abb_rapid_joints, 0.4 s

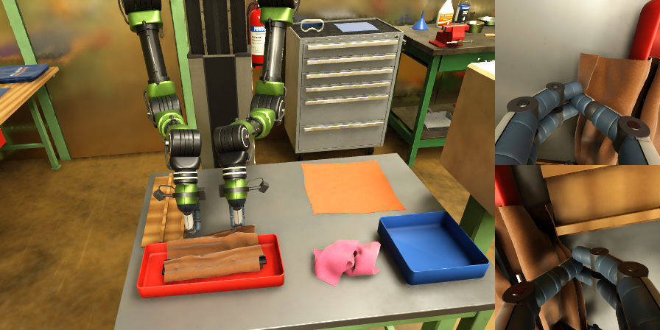R joints -22 21 84 -12 -69 -160, 621 -30 890, -4 0 -100, -100 -4 4, 0, tips 0 -4 144, 12 4 147, -12 4 146. L joints -17 16 91 -15 -72 -157, 605 91 890, -4 -1 -100, 99 12 -4, 0, tips 0 2 144, 12 -4 147, -12 -4 147. Torso joints 658. Base. Camera 1353 162 1560, -84 -4 -54, -3 100 -4
T_ROB_R: MoveAbsJ [-21.5,21.4,83.9,-12.2,-69.5,-160.3], vmax, fine, tool0;
T_ROB_R: g_MoveTo 0.0;
T_ROB_R: Set_thumb [0.0,-3.7,144.5];
T_ROB_R: Set_index [11.5,3.7,146.7];
T_ROB_R: Set_middle [-11.5,3.7,146.5];
T_ROB_L: MoveAbsJ [-16.5,16.4,91.2,-14.6,-72.4,-156.7], vmax, fine, tool0;
T_ROB_L: g_MoveTo 0.0;
T_ROB_L: Set_thumb [0.0,2.0,144.4];
T_ROB_L: Set_index [11.5,-4.3,147.3];
T_ROB_L: Set_middle [-11.5,-4.3,146.7];
Set_torso [657.5];
Set_base [0.0,0.0,0.0];

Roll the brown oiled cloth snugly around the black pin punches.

T_ROB_R: MoveAbsJ [-21.5,21.5,84.1,-12.2,-69.9,-160.4], vmax, fine, tool0;
T_ROB_R: Set_thumb [0.0,-4.4,145.3];
T_ROB_R: Set_index [11.5,4.3,146.5];
T_ROB_R: Set_middle [-11.5,4.3,146.3];
T_ROB_L: MoveAbsJ [-16.5,16.5,91.4,-14.6,-72.7,-156.8], vmax, fine, tool0;
T_ROB_L: g_MoveTo 0.1;
T_ROB_L: Set_thumb [0.0,-19.9,130.8];
T_ROB_L: Set_index [11.5,15.2,136.9];
T_ROB_L: Set_middle [-11.5,14.8,136.4];
Set_base [0.0,-0.2,0.0];
